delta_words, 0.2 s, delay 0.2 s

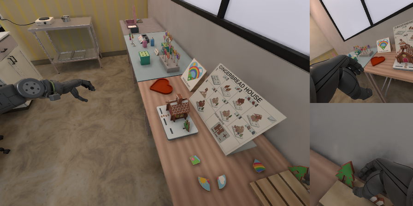R 665 644 152, -8 94 33, 95 -3 31, 26, tips 12 21 105, 18 59 105, 3 60 105, -11 58 103, -23 62 92. L -296 402 437, 39 90 18, -34 32 -88, 45, tips 12 -10 104, 18 -68 106, 4 -68 105, -10 -69 102, -23 -70 92. Base. Camera 703, 0 72 69, 100 0 0

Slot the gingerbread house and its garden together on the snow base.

R left 5 down 21 away 19 tipaway 0 close 13t500507500i500493500m500493500r500490500l500492500 L right 0 tipaway 0t500500500i500501500m500500500r500500500l500500500 B500500500
